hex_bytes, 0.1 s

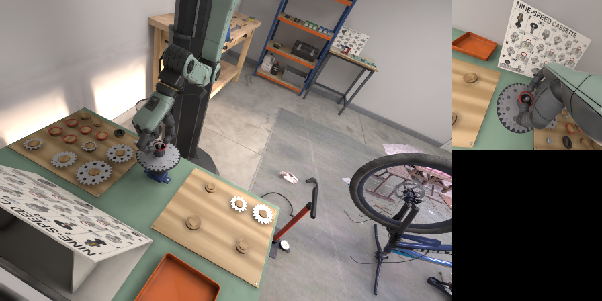R -82 491 471, 19 98 -5, -61 8 -79, 19, tips 22 29 129, 23 82 130, 8 52 82, -13 50 73. Base. Camera 637, 18 68 71, 97 -26 0

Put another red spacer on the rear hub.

7FC808811800800800DCE800800800800800800800800800800800800800800800
